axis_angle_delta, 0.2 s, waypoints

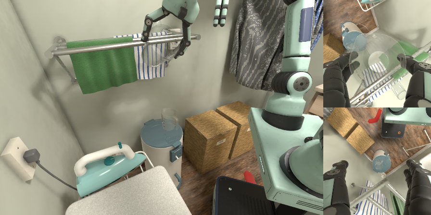R 432 -310 1390, 0 0 -100, 0 100 0, 152, tips 0 -92 177, 15 90 178, -15 90 178. L 617 66 1335, 54 -16 -83, 80 42 44, 106, tips 0 67 177, 15 -61 179, -15 -62 178. Camera 423 614 1425, 30 -79 -53, -94 -33 -4

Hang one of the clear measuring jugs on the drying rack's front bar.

right position: 0.0 0.0 0.0
left position: 0.6 -0.4 2.0; rotation: 0.40 -0.39 -0.83 0.8; gripper: 9.1; thumb: 0.0 -2.2 0.1; index: 0.0 2.0 -0.1; middle: 0.0 2.1 -0.1
